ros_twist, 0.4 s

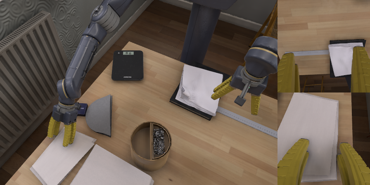R 900 -291 20, 64 6 -76, 1 -100 -8, 64. L 532 281 257, 0 0 -100, 5 -100 0, 110. Camera 1060 189 914, -50 -28 -82, -49 87 0

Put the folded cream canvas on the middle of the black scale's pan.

right_twist: {linear: {x: 0.003, y: 0.041, z: 0.001}, angular: {x: 0.08, y: 0.01, z: 0.00}}
right_gripper: {position: 0.029}
left_twist: {linear: {x: 0.000, y: -0.001, z: 0.000}, angular: {x: 0.00, y: 0.00, z: 0.00}}
left_gripper: {position: 0.110}
